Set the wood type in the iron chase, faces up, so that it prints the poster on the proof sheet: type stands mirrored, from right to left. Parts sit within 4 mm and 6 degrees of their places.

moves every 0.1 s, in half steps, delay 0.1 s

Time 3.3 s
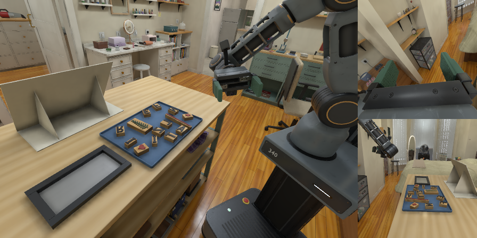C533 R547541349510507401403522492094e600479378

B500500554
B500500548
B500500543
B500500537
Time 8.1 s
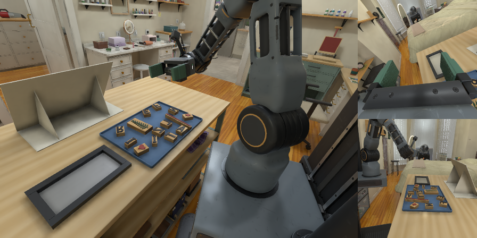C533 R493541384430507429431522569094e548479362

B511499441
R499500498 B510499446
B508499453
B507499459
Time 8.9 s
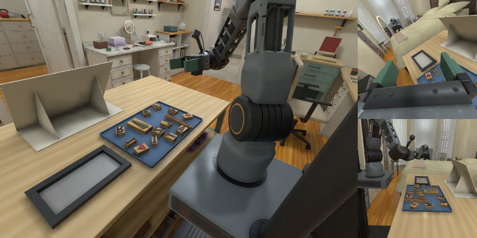C533 R504541405415507448451522584094e552479370

R497500499
hold
hold
hold
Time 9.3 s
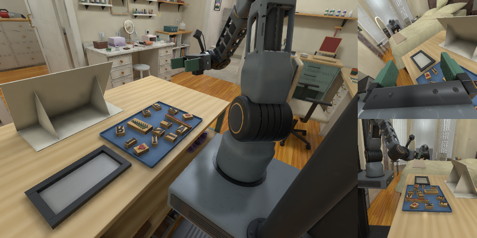C533 R504541406414507449452522585094e552479370

R500504500 B500500500
R500516500e500516500
R500530500e499532498
R500542500e500542500
R500552500e499546507
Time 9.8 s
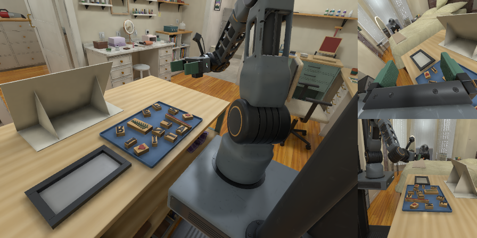C533 R504546406414507449451522585094e552485371

R500550500e499544507
R500542500e501540502
R500538500e500540500
R500538500e499540498
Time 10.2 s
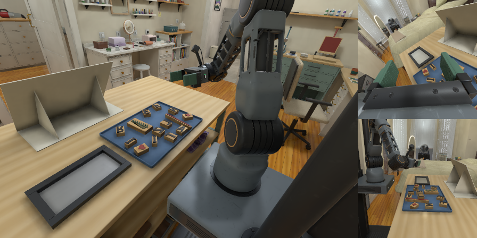C533 R504558406414507449451522585094e552494371

R500538500e499540498
R500534500e500538496
R500526500e500536491
hold
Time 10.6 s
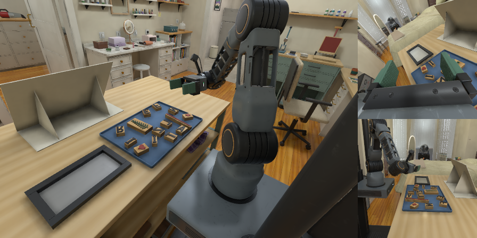C533 R504565406414507449451522585094e552503370

hold
hold
hold
R500502500
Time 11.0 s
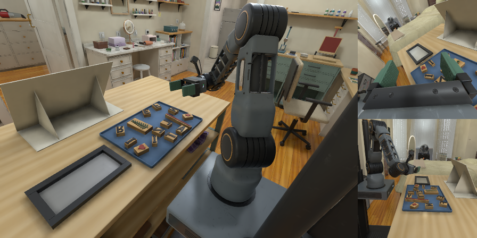C533 R504565406414507449451522585094e552503370

R500502500500500500464
R496502500501500497500
R486502499502498492500
R468504499509494484500
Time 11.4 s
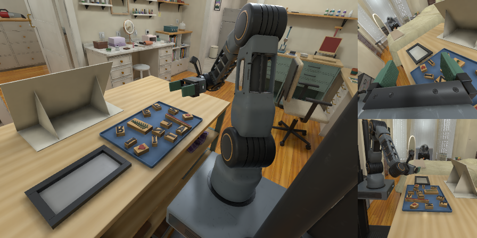C533 R503566406415510449452522585094e551503370

R447508499520490474500
R424516497528490463500
R406522498532492458500
R396532501534494457500
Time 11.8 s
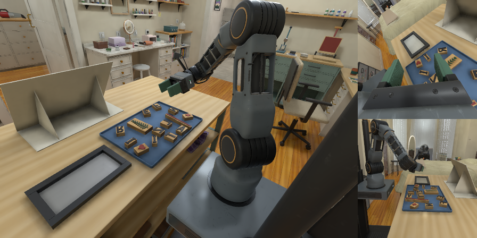C533 R487569405425540447451519585060e546502365

R391540504535498459500
R389550505533504464500
R386560504531508470500
R387570505530512475500
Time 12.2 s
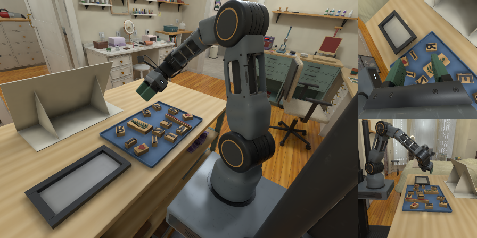C533 R463580407441570461456512589058e535504365

R392578505529514478500
R400582503526514481500
R418580503522512486500
R443578503512508489500
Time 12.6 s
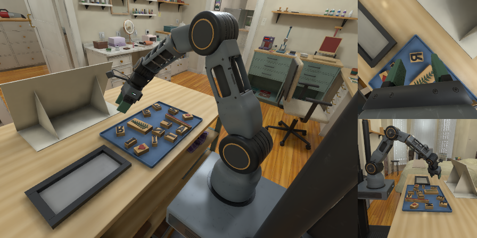C533 R440599408450585482465499594058e521511368

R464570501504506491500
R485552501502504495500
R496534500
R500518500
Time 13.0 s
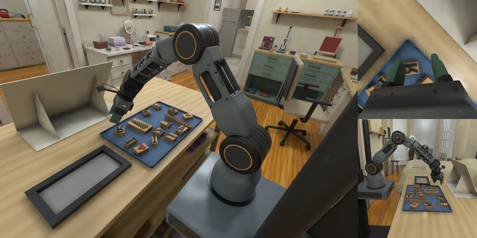C533 R437608408453587484467500594058e514517371

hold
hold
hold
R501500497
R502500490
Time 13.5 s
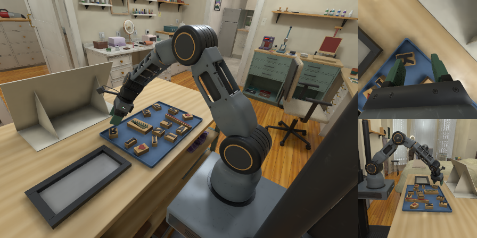C533 R437609408453587484467500594058e514517371

R503500476499500498500
R503500467
R502500465499500498500
R503500471498502496500
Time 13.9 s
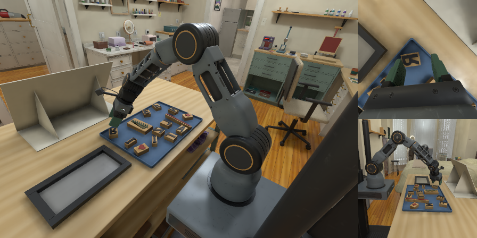C533 R437609402453587483467500594058e514515368

R502500483
R501502493
hold
hold
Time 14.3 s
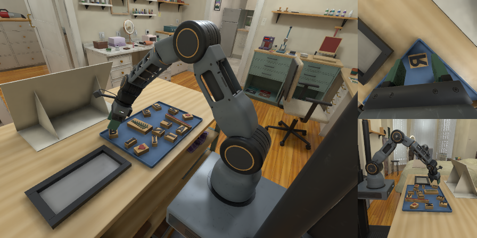C533 R437609399455587483468502595058e514514367

R494510497499498503500
R488520495
R488524495501498502500
R493522495501498502500
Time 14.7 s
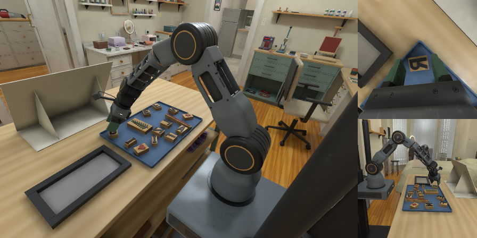C533 R435613398454587483467501594058e512516368

R498522496
R499518498
R500512500
R500508500
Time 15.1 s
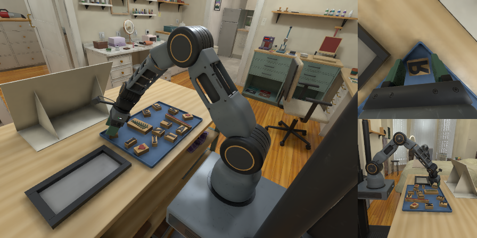C533 R435616398453587482466501594058e510518369

hold
R500502500
R500500500500500500460
R500500500500500500460
R500500500500500500460
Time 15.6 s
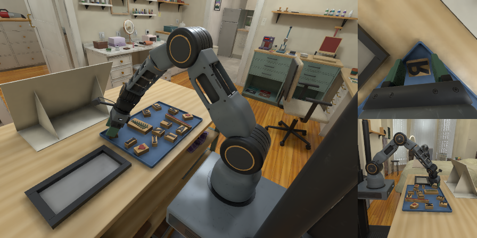C533 R435617398453587482466501594058e510518369

hold
R500500500500500500460
R500500500500500500490
R500500500500500500490
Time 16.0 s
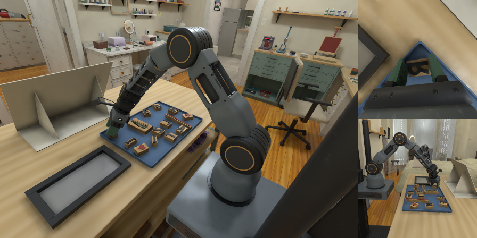C533 R435617398453587482466501594048e510518369

R500500500500500500490
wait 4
R500486500
R500472500
R500460496501498502500
R501452488503494505500
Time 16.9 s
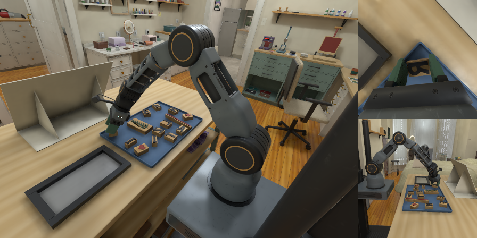C533 R435612398453586482466500594048e512516368

R501456468506484506500
R501464443506472506500
R505480411504458503500
R508492392501448497500
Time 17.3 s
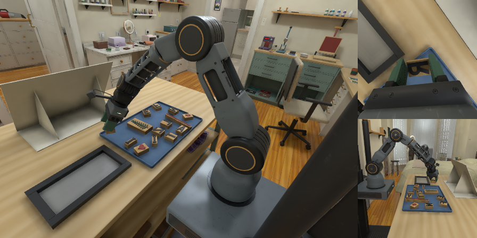C533 R435604385454585476447495585048e516511361

R509504389500446496500
R509512398497450495500
R507516424494460494500
R504518452494474494500
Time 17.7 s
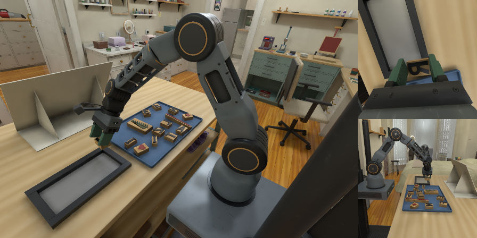C533 R437607363470586459419500559048e513511356

R503516476498488496500
R502512492499496498500
hold
R498502501500500500500
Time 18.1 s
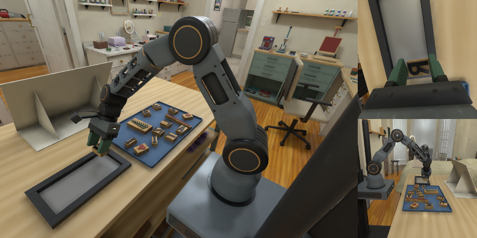C533 R437609361473586458417501556048e511512356

hold
hold
hold
R500504500
R500510500503500501500
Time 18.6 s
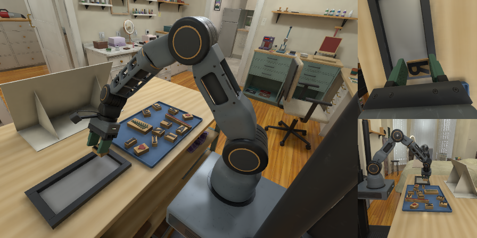C533 R437609361473586458417501556048e511512356

R500512500
R502510499
R502510499
R500512500
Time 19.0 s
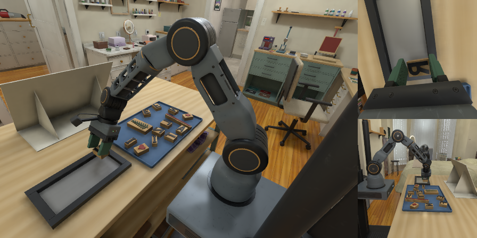C533 R437612361472587459417500556048e510513356

R498512501
R500510500
R500510500
R500510500
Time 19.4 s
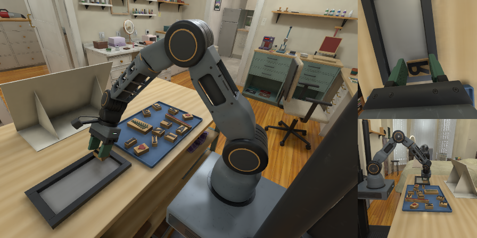C533 R437614361472587459417500556048e509514357

R500510500
R500510500
R500510500
R499508503
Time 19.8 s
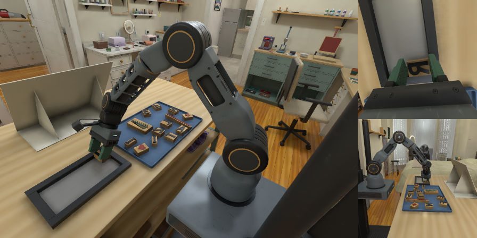C533 R437616361472587459417500556048e508515357

R501504506
R499500507
hold
hold
